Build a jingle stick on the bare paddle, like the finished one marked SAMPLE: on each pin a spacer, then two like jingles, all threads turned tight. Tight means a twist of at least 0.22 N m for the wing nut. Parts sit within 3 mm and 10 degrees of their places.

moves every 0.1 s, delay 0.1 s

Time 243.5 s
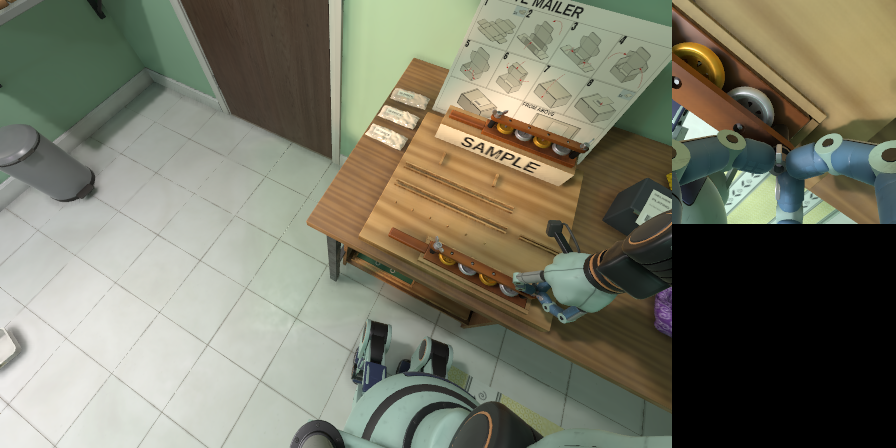C566 R598633279500600500587500451007t500485632i509505631m495507632e559502241

R498500500499553500500
R498499500500554499500
R499499500500554499500
R499500500500553500500i493494495m505488493
R499500500500553500500
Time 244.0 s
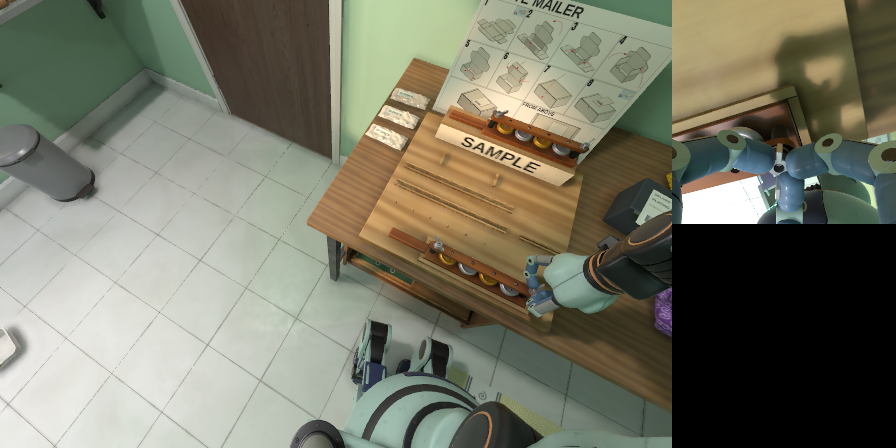C566 R598633278500600500503500400007t500485632i509505631m495507632e559502241

R499500500499548500500t500507496i495496496m506493495
R500500501499524500500t500503498i499499498m502497498
R501499501500500500500t500499500i501501500m499501500
R501499500500493500500t500497500i503502500m497501500
R500498499t500495500i504502500m496502500
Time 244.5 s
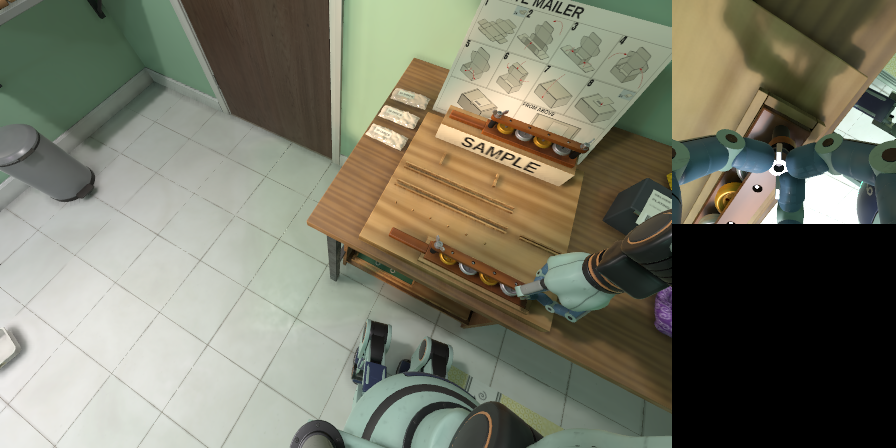C566 R598633278500600500455500411008t500484633i509506631m494508633e559502241

R500489500t500493500i507504501m489503499
R500481500500496500500t500497500i506503501m489502499
R500485500500477500500t500501500m492501500
R500496500500457500500m497500501
R500500501500449500500
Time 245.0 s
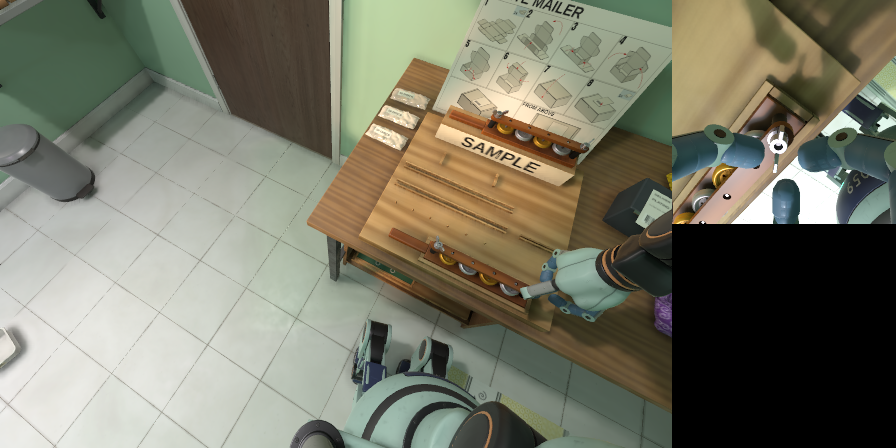C566 R598627278500600500481500402024t500479633i516510632m483511632e556501237

R500500501500446501500m500499500
R500500500500446501500
R500501500500446500500
R500500500500446500500
R500500500500445501500
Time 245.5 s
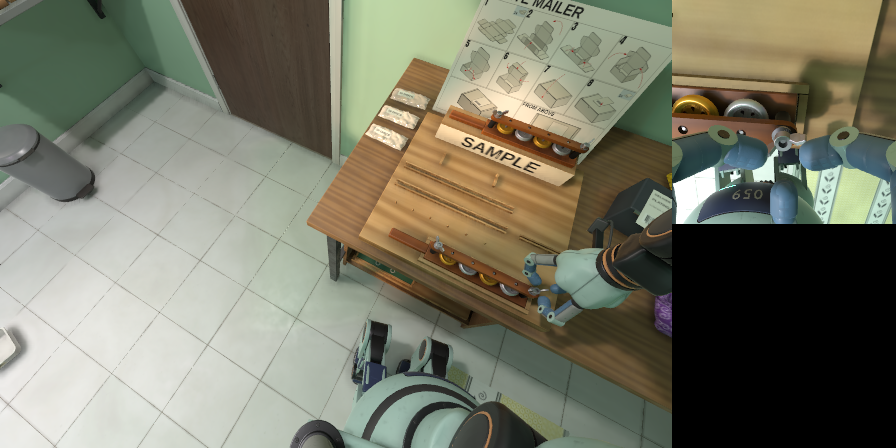C566 R598627279501600500574499433024t500480633i517510632m482510633e556501236

R500500500500445501500
R500500500501446500500
R500500500501447500500
R500500500500446500500
R501500501500445501500
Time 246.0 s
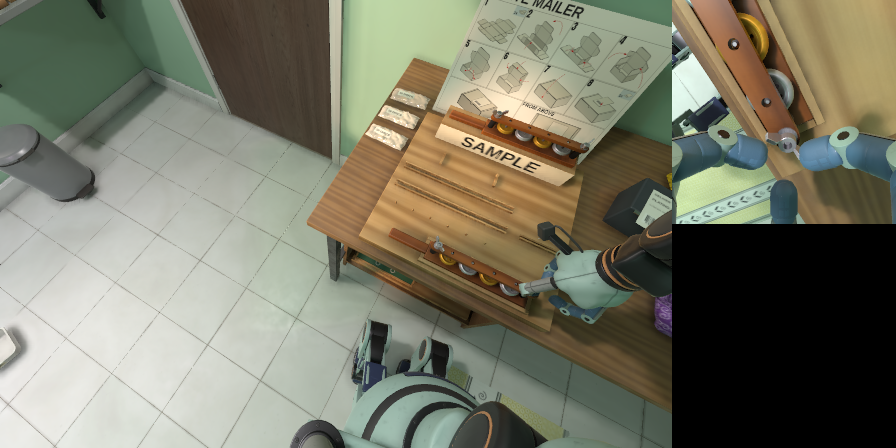C566 R598627279501600500596499529024t500480633i517510632m482510633e555501236

R501500501500446501500
R500500500500446500500
R500500500500446500500
R500500500500446500500
R500500500500446500500
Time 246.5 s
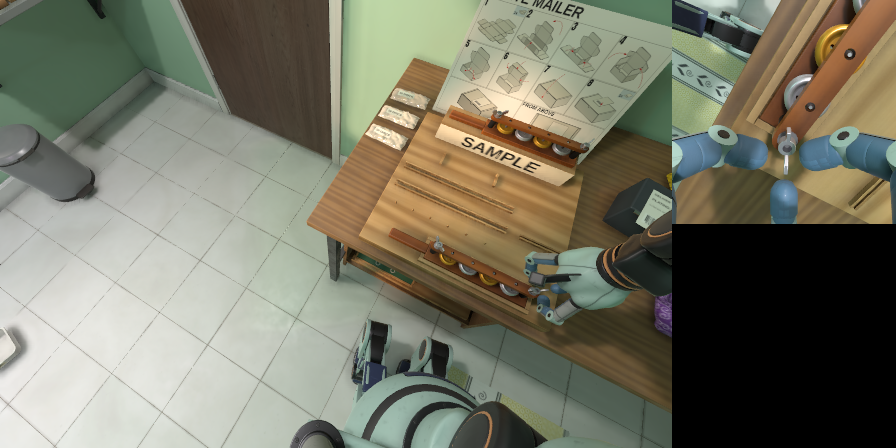C566 R598627279500600500534500594024t500480633i517510632m482510633e556501237

R500500500500446500500
R500500500500446500500
R500500500500446500500
R500500500500447500500
R500500500500447500500
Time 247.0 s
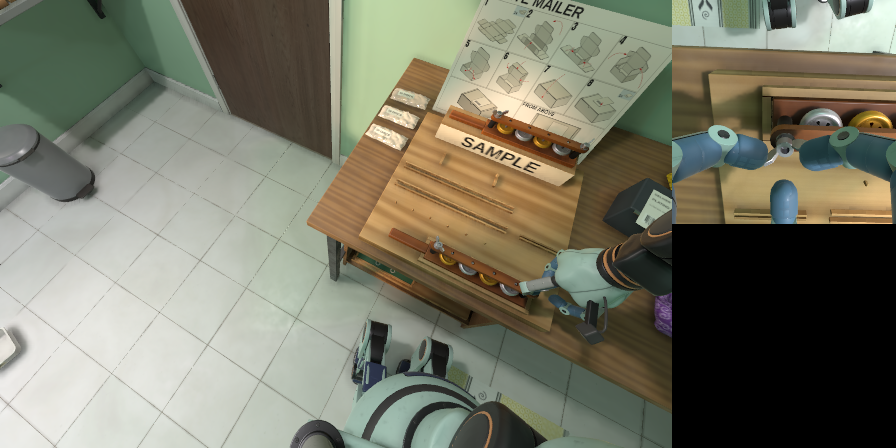C566 R598627279500600500436500577024t500480633i517510632m482510633e556501237

R500500501500445500500
R500500501500445500500
R500500500500449501500
R500500500500470500500
R500500500500490500500
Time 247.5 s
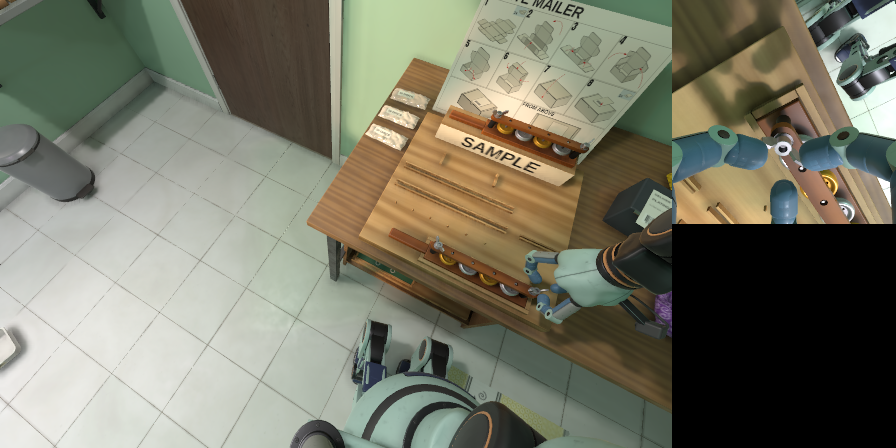C566 R598627279500600500401500487024t500480633i517510632m482510633e556501237

hold
hold
R500500500500495500500
R500501500500489500500
R500501501500487500500
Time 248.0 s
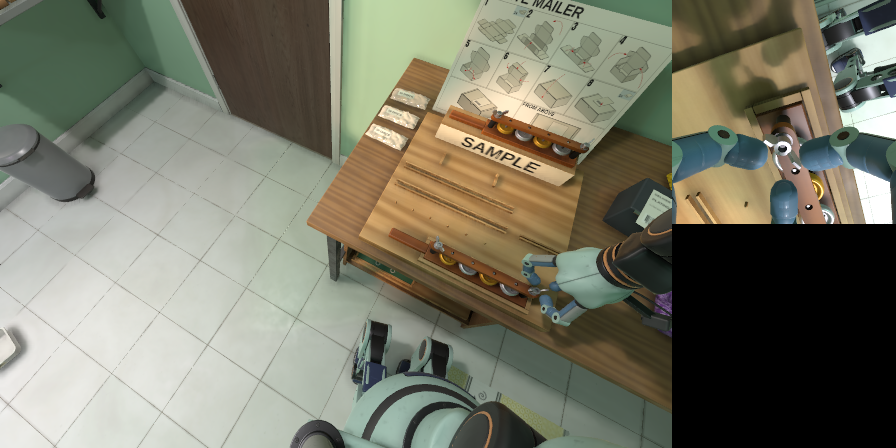C566 R598627279500600500403500475024t500480633i517510632m482510633e556501237

R500501501500486500500
R500500501500486500500
R500502500500488500500
R501508500500493500500
R501513500t500505500i496498500m505497500
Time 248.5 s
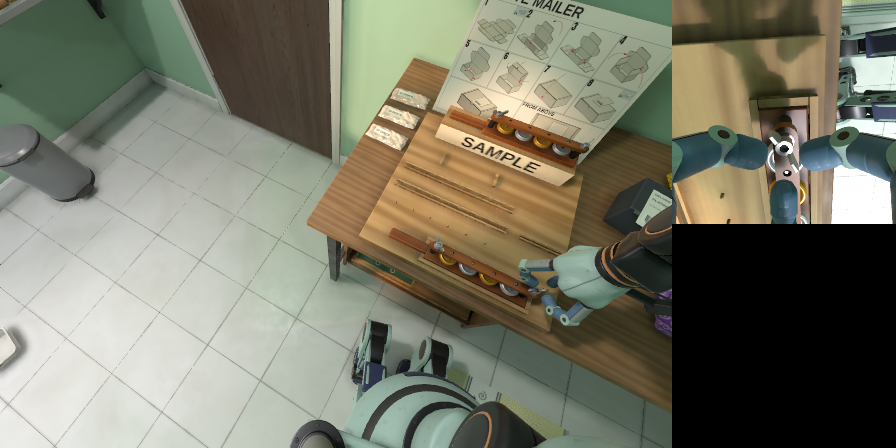C566 R598628279500600500413500450024t500480633i517510632m482510633e557502239

R500512500
R500508500t500505500i496498500
R499504500t500504500i496497500m505497500
R500502500500504500500t500504500i496497500m501500500
R500500500500523500500t500504500i501500500m499501500
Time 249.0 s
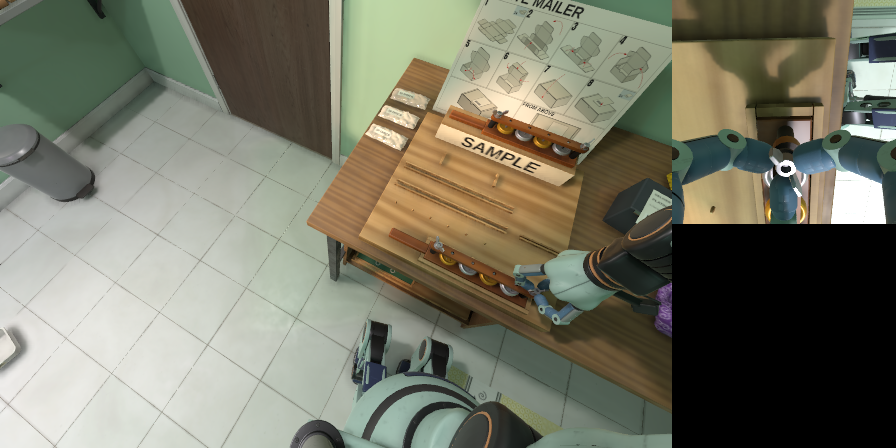C566 R598633279500600499414499450013t500486633i513507632m487507633e560502241

R501500500500543499500t500505500i501501500
R501500499500552499500t500506499
R500501499500554500500t500506499
R499501499500555500500t500506499
R499500500500554500500t500503498i497498498m503498499
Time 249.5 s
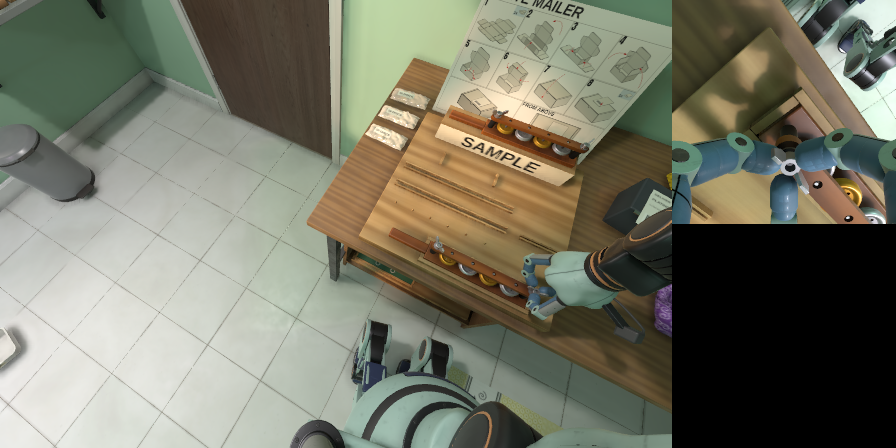C566 R598633279500600500403500523012t500490634i514508633m486508633e560502241

R499500500500553500500t500505495i492496495m507496495
R499501500500554499500t500509492i489494492m510494492
R499501500500555499500i489494492m509495493
R499500500500554500500i490494493m507496495
R499500500500554500500m507496496
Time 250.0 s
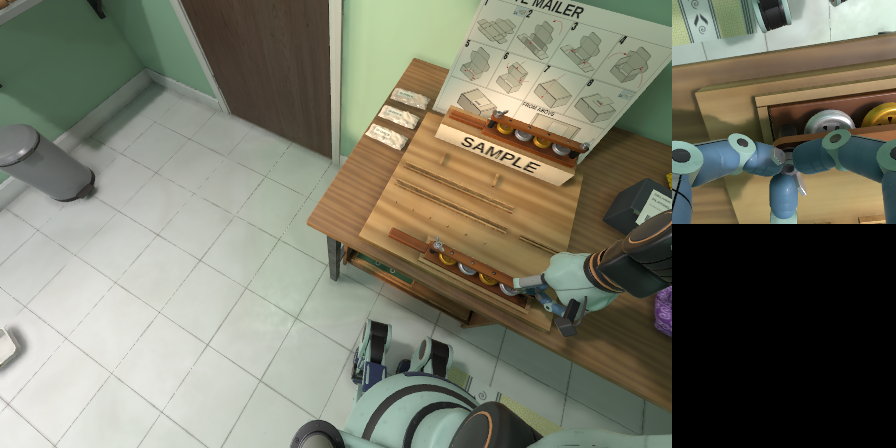C566 R598633279500600500480500598008t500491633i513507632m490506630e559502241

R499500500500554500500
R499500500500554500500
R499500500499555500500
R500500501499555500500
R500500501500555500500
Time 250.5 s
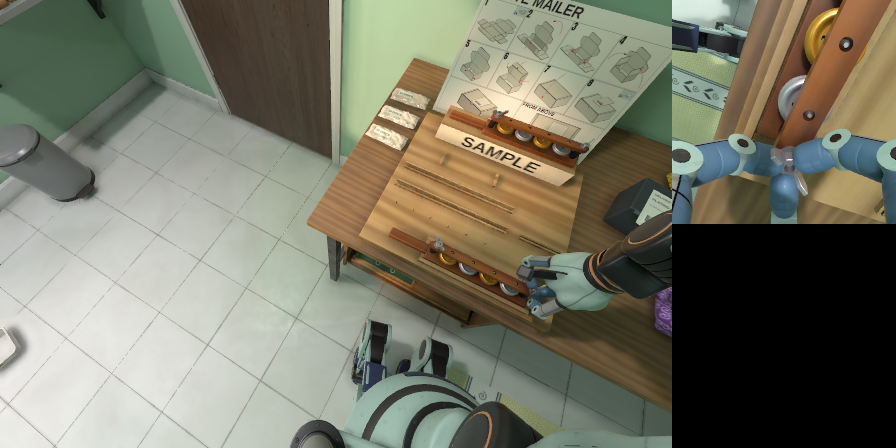C566 R598633279500600500567500575008t500491633i513507632m490506630e559502241

R500500500500555500500
R500501500500555500500
R500500500500554500500
R500500501500555499500
R501500501500554499500
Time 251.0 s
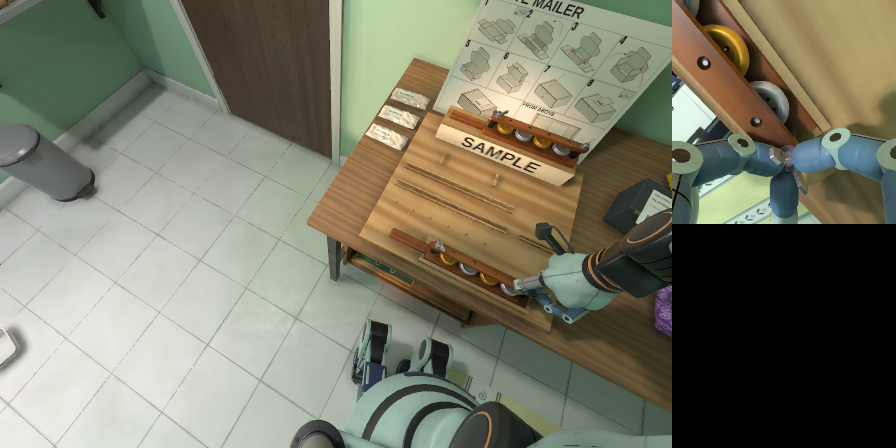C566 R598633279500600500598500480007t500491633i513507632m491506630e560502241

R501500501500554500500
R501500500500555500500
R501500500500555500500
R501500500500555499500
R501500500500555499500
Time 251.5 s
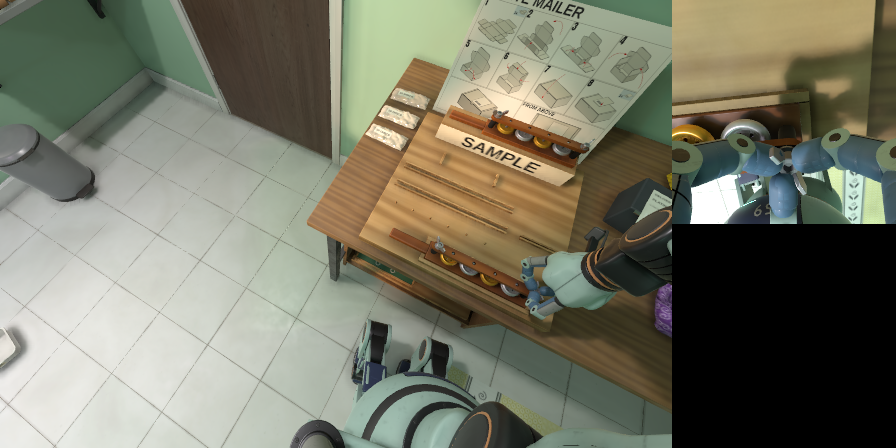C566 R598633279500600500523500403007t500490633i513507632m490505631e560502241

R501500500500554500500
R501500499500550500500t500507495i492496496m504497497
R501500499500526500500t500502499i497499499m502499499
R501500499500499500500t500499500i501500500m499500500
R500500499500493500500t500497500i503501500m497502500
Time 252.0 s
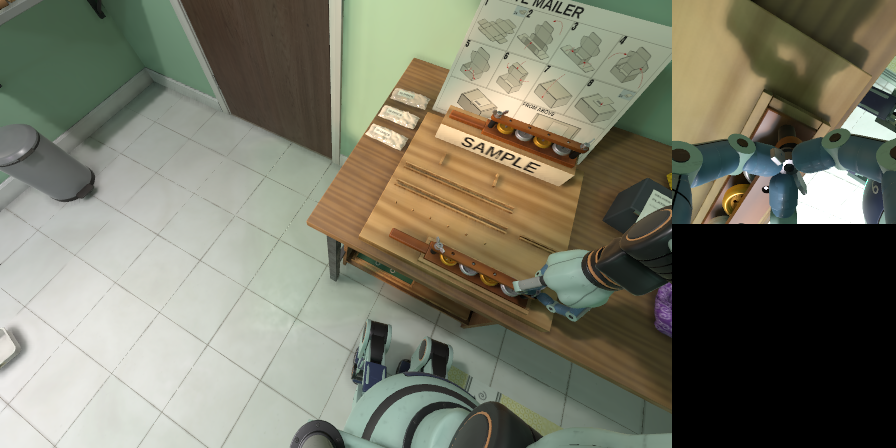C566 R598633279500600500451499413008t500490633i513507632m490505631e560502241

R500498499t500495500i504502500m496503500
R501489500t500489499i507504500m493505501
R501481500501495500500t500489499i503503500m495503502
R500486500500476500500t500494499i500501500
R499496500500457500500t500500499
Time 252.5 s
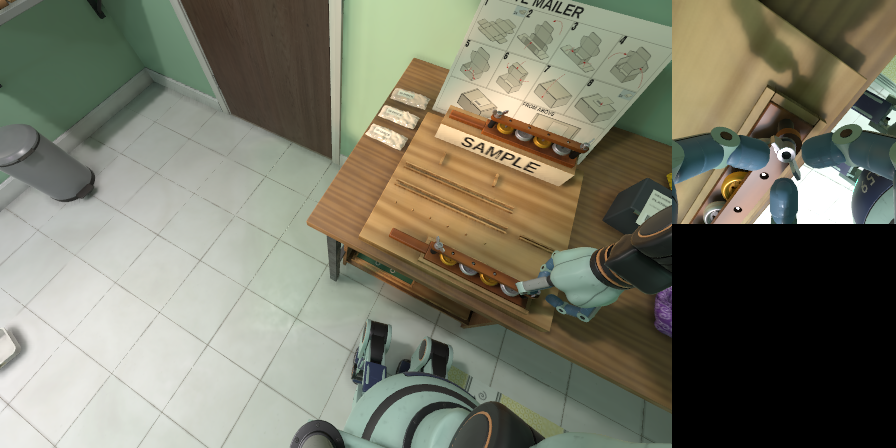C566 R598628279500600500464500407026t500478633i519511632m483510632e556501237

R500500500500448500500t500502500i498499500
R500500499500446500500t500502500
R500500500500446501500
R500500500500447501500
R500500500500446500500
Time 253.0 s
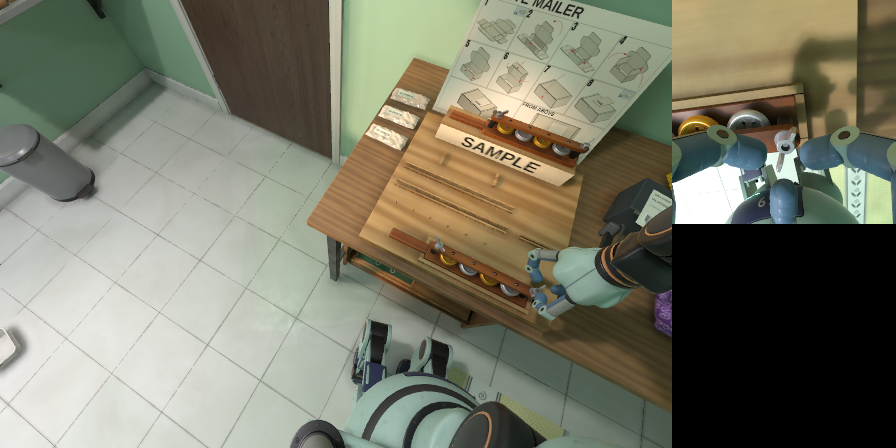C566 R598627279500600500549500413024t500480632i517510632m483510633e556501237

R500500500500447500500
R500500500500446501500
R501500500500446501500
R501500500500446500500
R500500499500446500500
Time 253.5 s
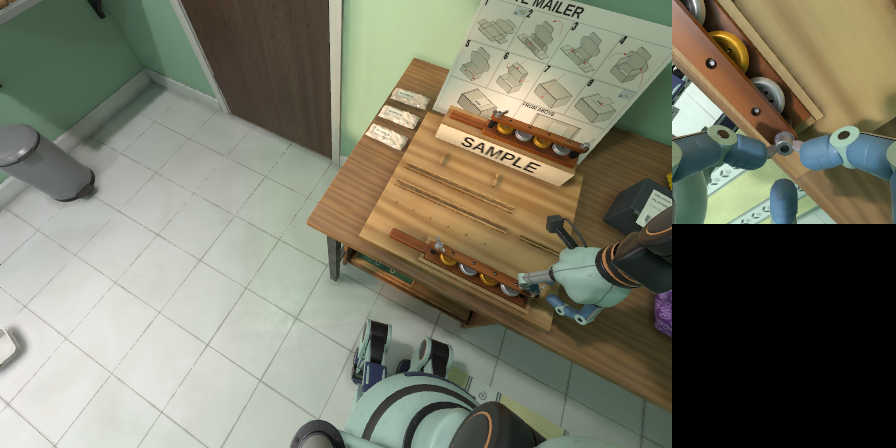C566 R598627279500600500600500497024t500480632i517510632m483510633e556501237

R500500499500446501500
R500500500500446501500
R500500500500447500500
R500500500501446500500
R500500500500446501500
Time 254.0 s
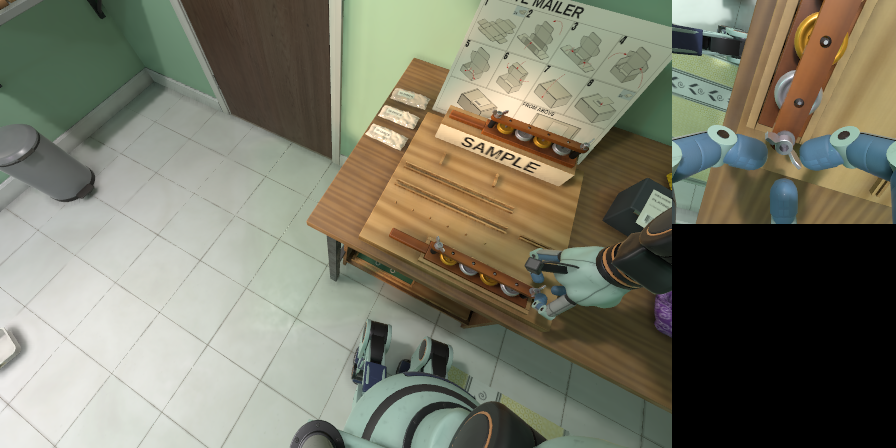C566 R598627279500600500545500590024t500480632i517510632m483510633e556501237

R500500500500446500500
R500500500500447500500
R500500500500447500500
R500500500500446500500
R500500500500446500500
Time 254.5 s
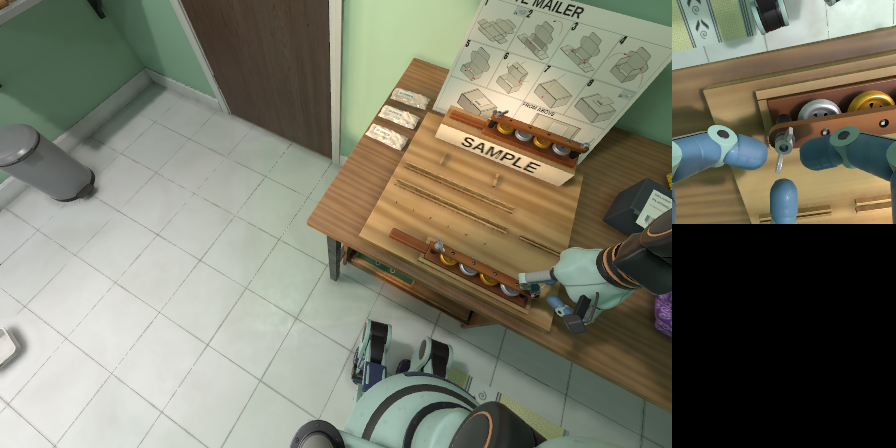C566 R598627279500600500446500584024t500480632i517510632m483510633e556501237

R500500500500446500500
R501500500500447501500
R501500499500447501500
R500500499500450500500
R500500500500469500500
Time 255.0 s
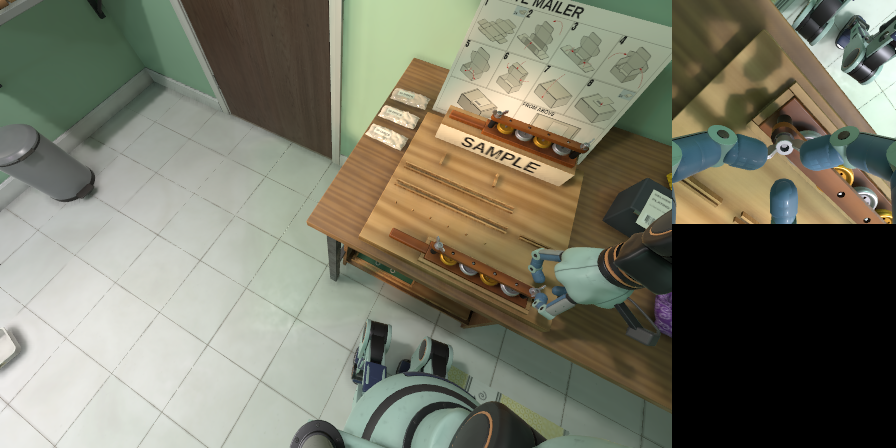C566 R598627279499600500400499498024t500480632i517510632m483510633e556501237

hold
R500500500
hold
R500500500500501499500
R500501499500507499500
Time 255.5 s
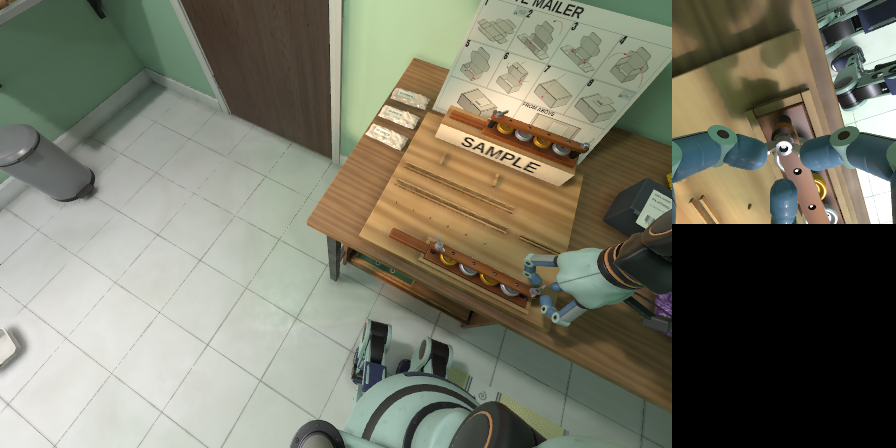C566 R598627279499600500402499480024t500480632i517510632m483510633e556501237

R500503499500513500500
R500509499500510500500
R500514500t500505500i496498500m504498500
R500512500
R500508500t500504500i496498500m504498500
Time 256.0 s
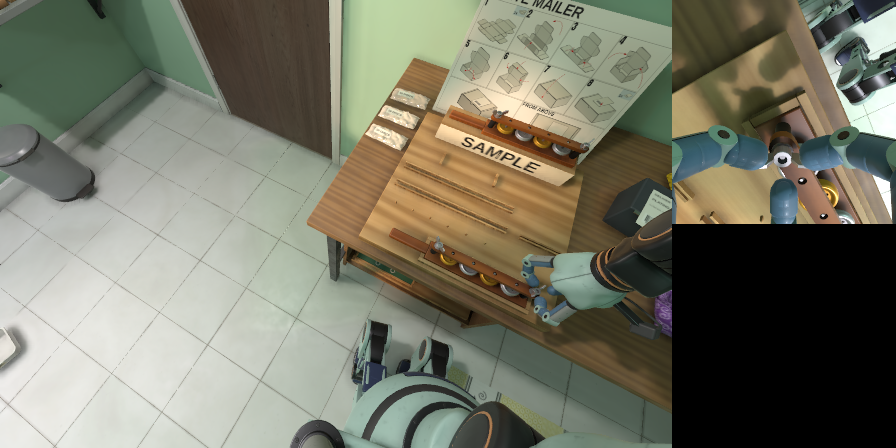C566 R598632279500600500400500493019t500482632i515509633m485509633e559502240

R500504500t500504500i496497500m504497500
R500501500500504500500t500504500i496497500m501500500
R500500500500523500500t500504500i496497500m499500500
R500500500500543500500t500499500i495498500m499500500
R499500500500552500500i494498500
